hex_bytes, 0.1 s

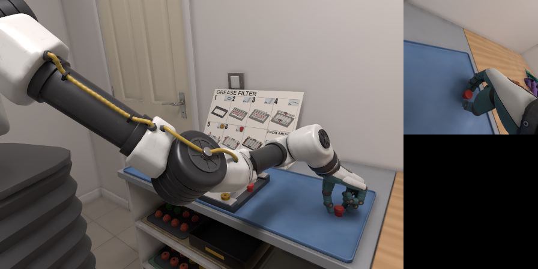R 326 405 576, 0 100 0, 99 0 17, 30, tips 15 24 125, 24 69 125, 7 69 126, -10 40 66, -21 39 59. Base. Camera 1284, -2 30 95, 100 7 0

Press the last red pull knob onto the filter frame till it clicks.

800800800800800800CEB800800800800800800800800800800800800800800800800800800
